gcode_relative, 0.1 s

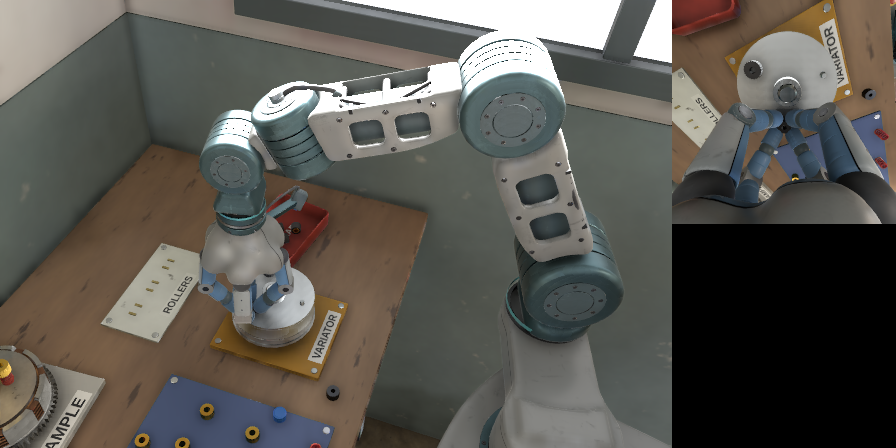R 486 26 86, 0 0 -100, -54 84 0, 12, tips 0 -15 157, 16 0 157, 0 16 157, -16 0 156. Camera 130 449 764, 34 -64 -69, -86 -52 5

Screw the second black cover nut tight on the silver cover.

G91 G1 X0.1 Y0.0 Z0.8 A-0.1 B0.1 C-11.6 S0.0
